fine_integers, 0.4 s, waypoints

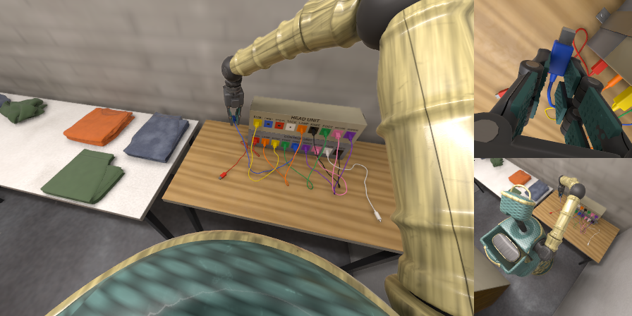R 763 235 206, 2 0 -100, 46 -89 1, 17. Base. Camera 125 23 702, 62 19 -76, 30 -96 0
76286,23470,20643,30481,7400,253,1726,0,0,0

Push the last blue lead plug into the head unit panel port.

72536,11791,22790,31186,3379,175,43,-4,0,2
